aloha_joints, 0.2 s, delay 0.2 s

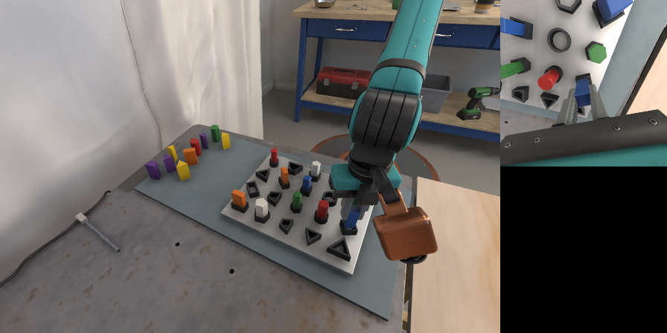R joints -8 2 113 0 65 -28, 640 81 812, -1 0 -100, -59 81 0, 20. Camera 1021 135 1244, -58 -49 -65, -61 79 -6
[-0.140, 0.040, 1.974, -0.003, 1.133, -0.486, 0.18]

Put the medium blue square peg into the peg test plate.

[-0.139, 0.054, 1.997, -0.002, 1.098, -0.486, 0.00]
